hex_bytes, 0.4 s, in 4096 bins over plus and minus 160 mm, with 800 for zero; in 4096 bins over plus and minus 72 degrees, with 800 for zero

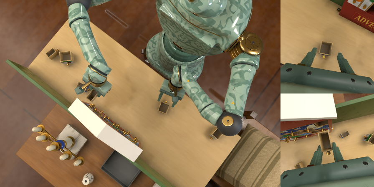R -195 1074 115, -21 94 -27, -79 0 61, 29. L 125 1244 83, -23 82 -52, -92 -1 40, 64. Base. Camera 1335, 0 100 10, 100 0 0

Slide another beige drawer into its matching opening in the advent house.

86A80181F800800800FFF79C7E78438108017F96AA800800800
